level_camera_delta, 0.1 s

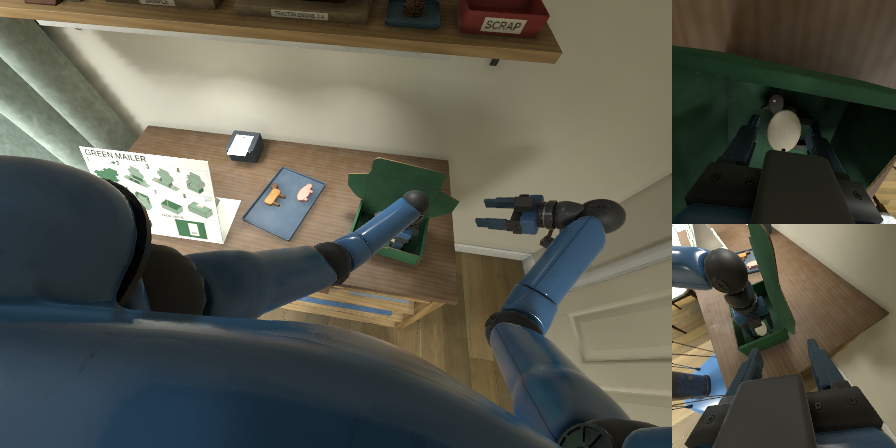R 420 606 379, -64 63 44, 55 -3 84, 64. L 222 818 404, 0 100 0, -31 0 -95, 66. Base. Camera 833, 0 87 49, 100 0 0

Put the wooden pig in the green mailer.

R500500500 L500489500 B500500500
